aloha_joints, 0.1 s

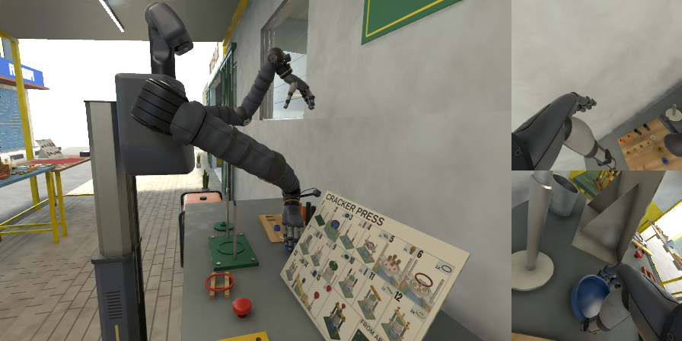R joints 62 -10 -99 46 -118 105 -15, 495 -6 34, 0 0 -100, -21 -98 0, 83, tips 15 -1 124, 21 97 125, 4 97 125, -12 91 122, -27 93 108. L joints 87 34 -39 96 58 -115 39, 567 217 543, 0 0 -100, -100 0 0, 96, tips 15 12 123, 21 -106 124, 4 -106 125, -13 -107 122, -28 -104 102. Torso joints 850. Base. Camera 162 -871 466, 20 97 -17, 98 -20 1
[1.526, 0.598, -0.684, 1.670, 1.004, -2.005, 0.687, 1.00, 0.015, 0.012, 0.123, 0.021, -0.106, 0.124, 0.004, -0.106, 0.125, -0.013, -0.107, 0.122, -0.028, -0.104, 0.102, 1.081, -0.181, -1.727, 0.807, -2.062, 1.830, -0.259, 0.86, 0.015, -0.001, 0.124, 0.021, 0.097, 0.125, 0.004, 0.097, 0.125, -0.012, 0.091, 0.122, -0.027, 0.093, 0.108, 0.850, 0.000, 0.000, 0.000]

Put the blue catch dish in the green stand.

[1.525, 0.598, -0.684, 1.670, 1.004, -2.005, 0.687, 1.00, 0.015, 0.012, 0.123, 0.021, -0.106, 0.124, 0.004, -0.106, 0.125, -0.013, -0.107, 0.122, -0.028, -0.104, 0.102, 1.091, -0.171, -1.721, 0.836, -2.054, 1.847, -0.247, 0.71, 0.015, 0.015, 0.125, 0.020, 0.086, 0.126, 0.004, 0.092, 0.125, -0.012, 0.089, 0.122, -0.027, 0.092, 0.108, 0.850, 0.000, 0.000, 0.000]
